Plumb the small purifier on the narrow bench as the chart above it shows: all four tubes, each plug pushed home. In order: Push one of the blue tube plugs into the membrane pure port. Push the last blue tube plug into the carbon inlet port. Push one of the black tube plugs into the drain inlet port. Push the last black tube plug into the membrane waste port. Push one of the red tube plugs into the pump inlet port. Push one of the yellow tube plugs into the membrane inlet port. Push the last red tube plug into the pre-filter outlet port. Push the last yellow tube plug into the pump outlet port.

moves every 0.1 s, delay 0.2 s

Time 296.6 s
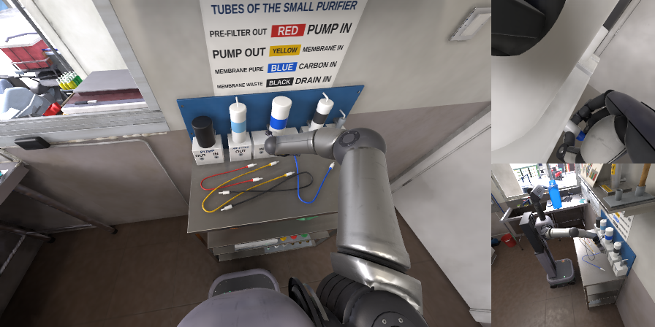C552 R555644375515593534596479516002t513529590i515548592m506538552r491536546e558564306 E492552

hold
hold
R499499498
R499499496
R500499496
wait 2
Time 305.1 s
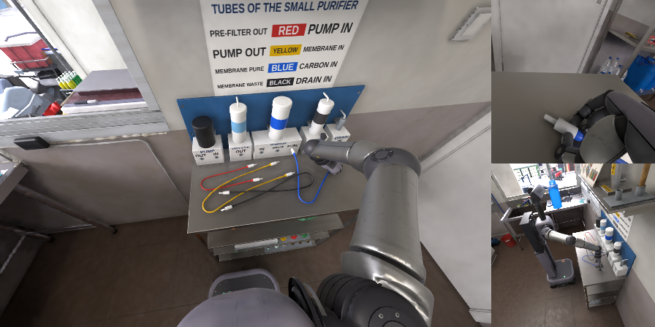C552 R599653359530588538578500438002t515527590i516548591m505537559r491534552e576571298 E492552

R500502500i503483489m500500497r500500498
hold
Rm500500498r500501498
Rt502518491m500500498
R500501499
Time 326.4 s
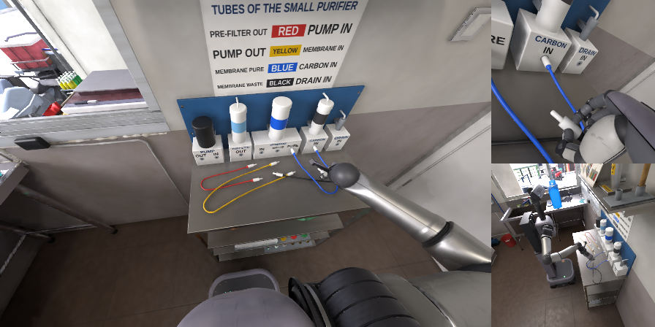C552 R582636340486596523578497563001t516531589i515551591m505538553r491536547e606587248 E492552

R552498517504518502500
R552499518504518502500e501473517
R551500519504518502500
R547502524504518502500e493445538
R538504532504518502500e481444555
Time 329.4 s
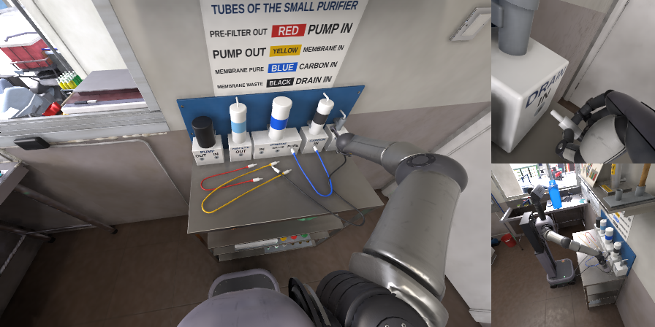C552 R612644375495592539599500514001t516531589i515551591m505538553r491537547e586566290 E492552

hold
hold
hold
hold
hold
R497499502
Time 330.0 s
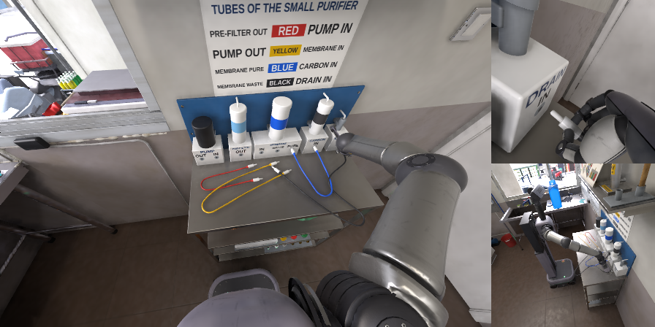C552 R612644375495592539599500514001t516531589i515551591m505538553r491537547e586566290 E492552

R495499504
R494499505
R495499504
hold
R498499501
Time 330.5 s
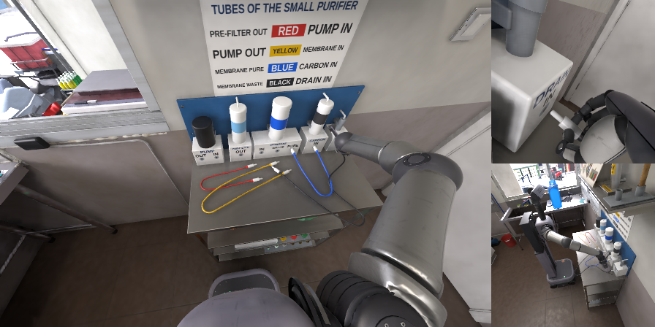C552 R611644377495592539599500514001t516531589i515551591m505538553r491537547e584566291 E492552

hold
hold
hold
hold
hold
hold
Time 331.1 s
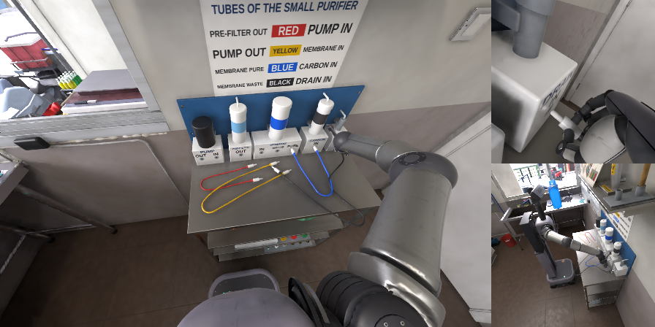C552 R610644377495592539599500514001t516531589i515551591m505538553r491537547e584567292 E492552

hold
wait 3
R499499501
R499499504
R498499505
R498499504
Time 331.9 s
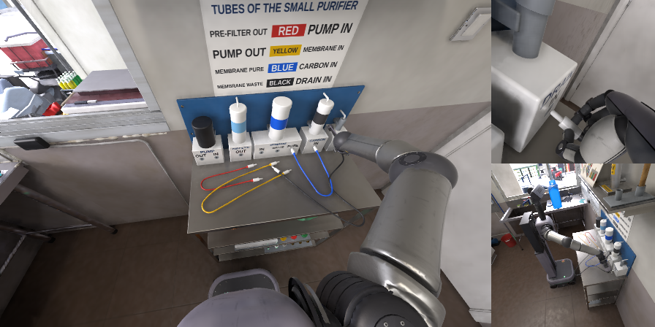C552 R610644378495592539599500514001t515531589i515551591m505538553r491537547e583567292 E492552

hold
R499498501
hold
hold
hold
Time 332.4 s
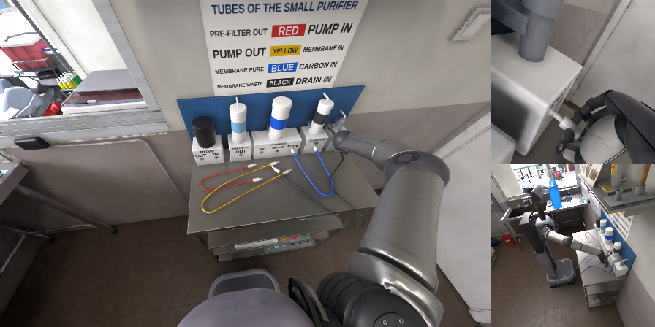C552 R610644379495592539599500514001t515531589i515551591m505538553r491537547e582568293 E492552

R499497502500498500500
R498495505500497500500
R498495508
R496496510501499500500
R495497510501501500500
R494498508500502500500
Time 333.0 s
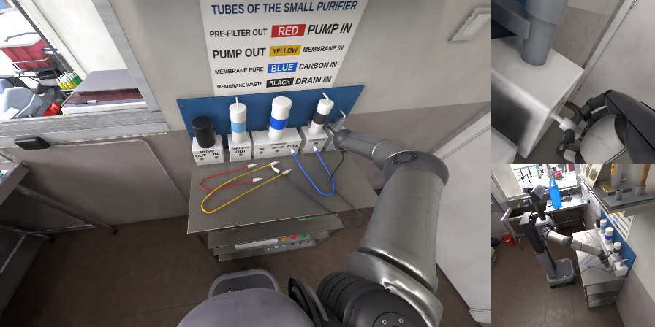C552 R610644380494592538599500516001t514531589i515551591m505538553r491537547e582568293 E492552

R493497509500502500500
R492498509501502500500
R491498510501501500500
R491498510
R493499509
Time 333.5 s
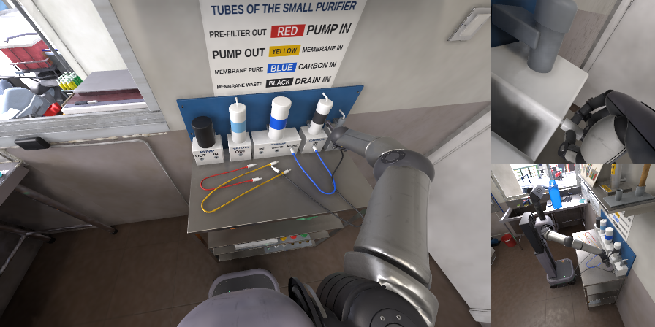C552 R609643383496592539599500512001t513531589i515552591m505538553r491537547e578570297 E492552

R495499507500498500500
R498499502500496500500i503483490
R500499498500494500500
R500499498
R499499499
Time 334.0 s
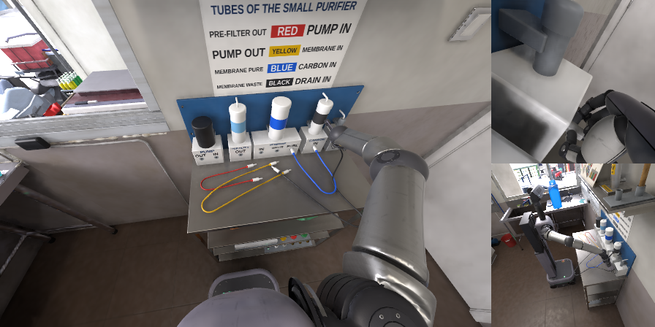C552 R609643384495592539599500512000t512532589i515552591m505538553r491537547e578570297 E492552

hold
hold
R499499498
R500499495
hold
hold
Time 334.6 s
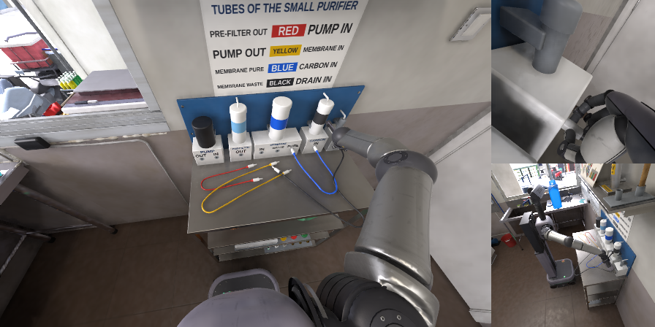C552 R610644383494592539599500516001t514532589i517552591m505538553r491537547e580569294 E492552

hold
R499498498t502514492i501483489
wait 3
Rt502512493i501485491
R500498497t501505498i500493497
R501499496t500499500i500501500
R501499496t500498500i500502500
Rt499497500i500503500
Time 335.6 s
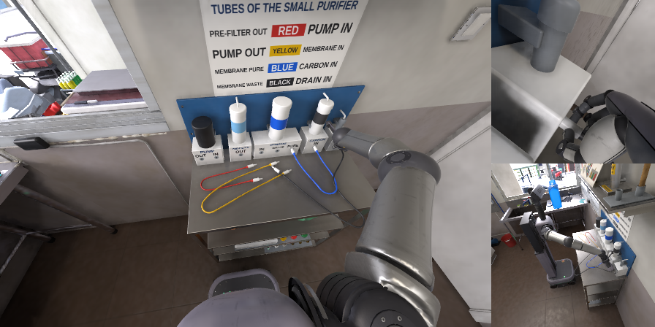C552 R610643382494592538599500517001t516531590i517552592m505538553r491537547e581569294 E492552

Rt499496501i500504500
Rt499492501i499505500m500499504r500499503
Rt499491501i498503500m500499506r500498505
Rt499494500m500499507r500498505
Rt499498500m500500505r500499505
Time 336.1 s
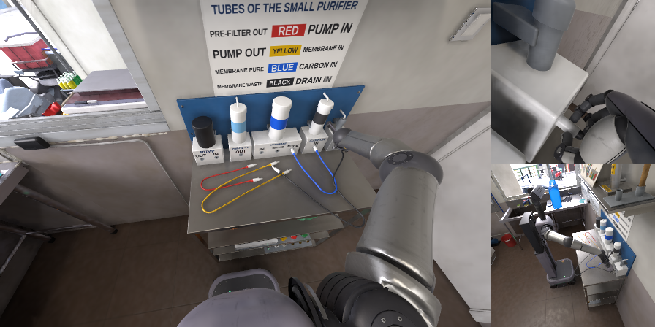C552 R610644382494592538599500517011t515524591i516558592m505537555r492536548e581569294 E492552

Rm500500504r500499504
hold
Ri499500500
Rr500500501
Rm500501501
hold
